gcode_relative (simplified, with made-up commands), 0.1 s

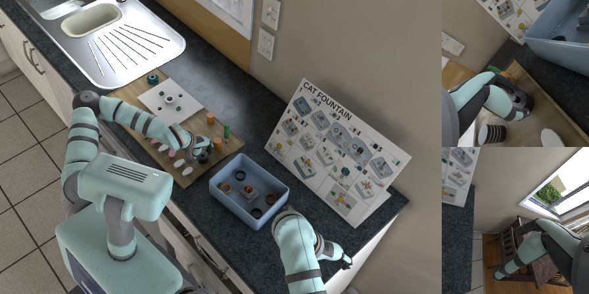R 365 -362 284, 0 0 -100, 64 -77 0, 81, tips 13 -10 103, 18 89 104, 3 90 105. L 506 196 32, 0 0 -100, -100 8 0, 34, tips 13 -14 104, 20 -61 105, 5 -61 105. Base. Camera -83 -455 1269, 43 41 -80, 69 -72 0

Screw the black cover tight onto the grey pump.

T2 G91 G1 X0.0 Y0.0 Z0.0 A0.0 B0.0 C0.0 S19.5
T2 M100 (middle) 0.3 1.4 -0.3
